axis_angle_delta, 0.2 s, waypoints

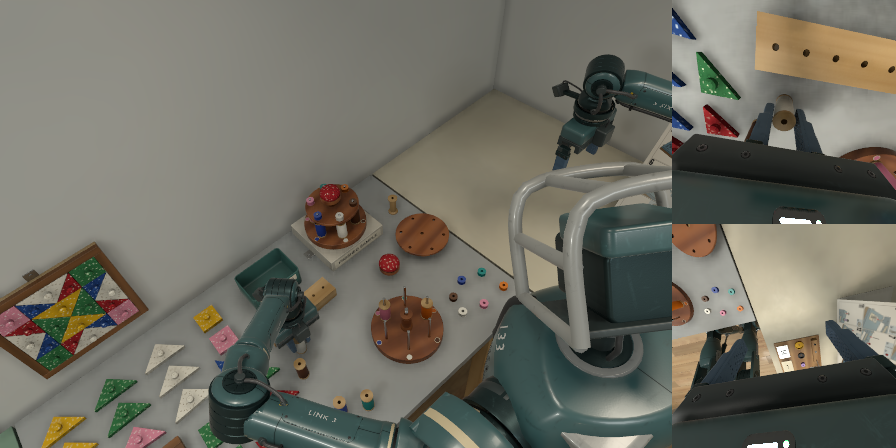R 302 -419 304, 0 0 -100, 0 -100 0, 110. L 510 215 41, 0 1 -100, -1 -100 -1, 29. Base. Camera -31 387 1089, 55 -33 -77, -63 -77 -12

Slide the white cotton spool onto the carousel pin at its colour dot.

left position: 0.0 0.0 0.0; gripper: 2.1
base: 0.0 0.0 0.0
